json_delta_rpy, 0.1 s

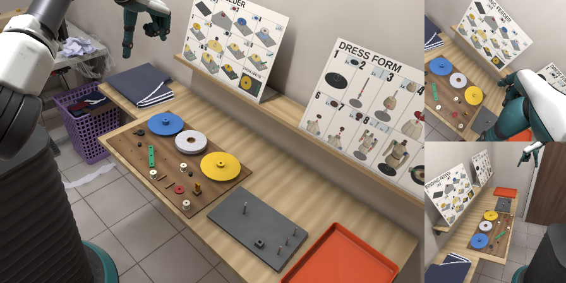R 296 -372 570, 1 0 -100, 100 0 1, 71, tips 15 -12 123, 15 105 124, 6 43 75, -10 40 66, -21 39 60. Base. Camera -215 -892 919, 64 40 -66, 58 -81 8

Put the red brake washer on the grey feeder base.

{"arm": {"position": {"x": 0.7, "y": 2.0, "z": 0.1}, "grip": 0.75}}
